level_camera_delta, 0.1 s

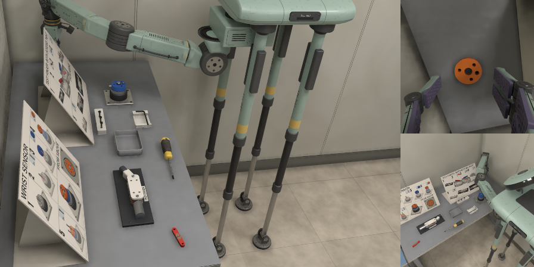R -508 994 1828, 2 100 0, 1 0 -100, 78. Base. Camera 1075, 7 59 81, 99 -11 0

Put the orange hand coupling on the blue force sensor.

R496531499500500502500 B500500500
